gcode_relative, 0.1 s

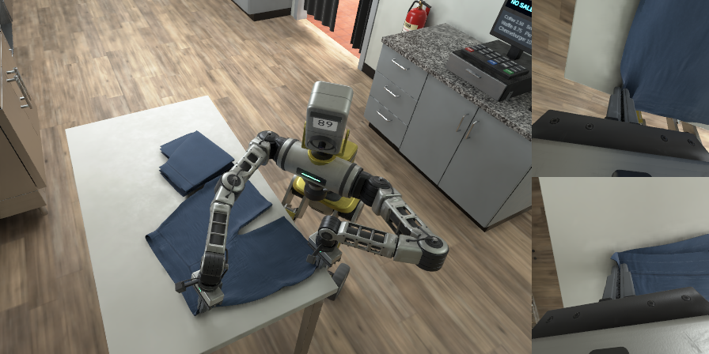R 653 -80 818, 25 -10 -96, -36 -93 0, 3. L 309 162 815, 0 0 -100, -36 -93 0, 2. Base. Camera 1005 334 1937, -60 -35 -72, -53 85 3

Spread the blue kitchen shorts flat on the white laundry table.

T1 G91 G1 X-0.3 Y2.5 Z2.0 A0.5 B-1.0 C0.0 S0.0
T2 G91 G1 X0.4 Y2.4 Z1.4 A0.0 B0.0 C0.0 S0.0
